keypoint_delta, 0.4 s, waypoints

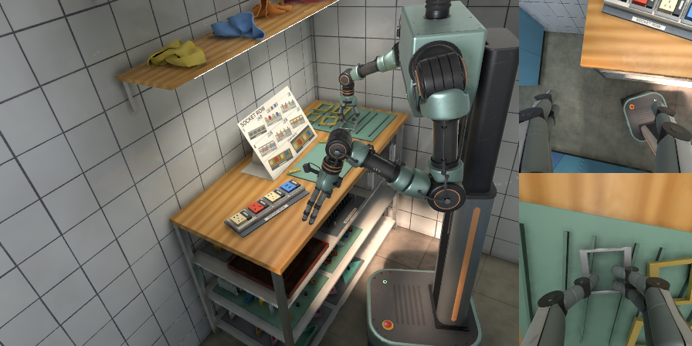R 320 966 1801, 0 100 0, -90 0 44, 17, tips 0 -18 145, 12 16 146, -12 16 147. L 69 795 947, -29 96 6, 53 11 84, 126, tips 0 75 145, 12 -74 147, -12 -74 147. Base. Camera 1011, -9 56 82, 99 15 0

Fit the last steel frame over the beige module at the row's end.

R498496500509501496492501505t500492500i500509500m500509500 L500500500501500500501500500 B500500500
